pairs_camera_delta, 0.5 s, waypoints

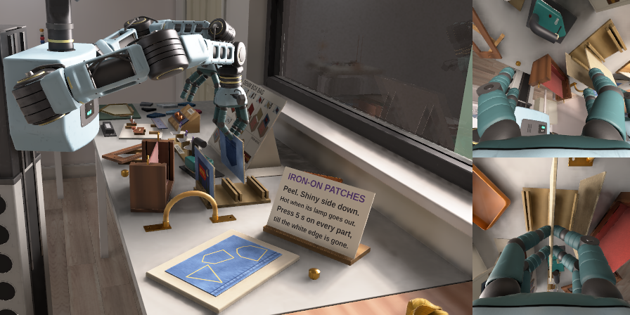R -14 -68 1509, 1 94 33, -93 13 -35, 0, tips 19 -5 130, 19 8 130, -19 7 131, -19 -6 130. L -103 -181 1678, -26 96 -5, 83 20 -51, 110, tips 19 64 131, 19 -63 131, -19 -63 131, -19 63 131. Base. Camera 603, 3 -95 -32

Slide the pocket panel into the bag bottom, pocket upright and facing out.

R: position x=-11 y=-77 z=-27 rotation rx=+1.1 ry=-38.8 rz=-11.3 thumb thumb_x=+0 thumb_y=+29 thumb_z=-21 index index_x=+0 index_y=-41 index_z=-36 middle middle_x=+0 middle_y=-41 middle_z=-37 ring ring_x=+0 ring_y=+40 ring_z=-36 | L: position x=+0 y=+0 z=+0 grip=+1 thumb thumb_x=+0 thumb_y=+3 thumb_z=+0 index index_x=+0 index_y=-3 index_z=+0 middle middle_x=+0 middle_y=-3 middle_z=+0 ring ring_x=+0 ring_y=+3 ring_z=+0
